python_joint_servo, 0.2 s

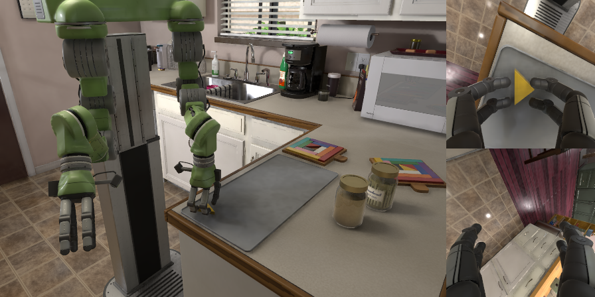R joints 35 -28 63 92 35 -109 26, 468 -464 1089, 51 -35 -79, 72 -32 61, 126, tips 18 -74 147, 18 74 147, -18 74 147, -18 -74 147. L joints -38 -3 79 22 42 -122 13, 451 -94 978, 0 0 -100, -39 92 0, 28, tips 19 21 131, 18 -23 131, -18 -22 131, -18 22 131. Torso joints 807. Base. Camera 1008 -638 1517, -61 68 -41, 75 66 0
right.servo_j([0.606, -0.480, 1.107, 1.605, 0.618, -1.903, 0.462])
right.gripper.move(0.126)
right.move_thumb(0.018, -0.074, 0.147)
right.move_index(0.018, 0.074, 0.147)
right.move_middle(-0.018, 0.074, 0.147)
right.move_ring(-0.018, -0.074, 0.147)
left.servo_j([-0.667, -0.056, 1.384, 0.393, 0.732, -2.128, 0.226])
left.gripper.move(0.028)
left.move_thumb(0.019, 0.021, 0.131)
left.move_index(0.018, -0.023, 0.131)
left.move_middle(-0.018, -0.022, 0.131)
left.move_ring(-0.018, 0.022, 0.131)
torso.move(0.807)
base.move(0.000, 0.000, 0.000)

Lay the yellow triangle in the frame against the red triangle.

right.servo_j([0.606, -0.481, 1.107, 1.606, 0.618, -1.903, 0.462])
left.servo_j([-0.667, -0.064, 1.372, 0.402, 0.721, -2.108, 0.215])
left.gripper.move(0.022)
left.move_thumb(0.019, 0.020, 0.131)
left.move_index(0.018, -0.017, 0.131)
left.move_middle(-0.018, -0.016, 0.131)
left.move_ring(-0.018, 0.016, 0.131)
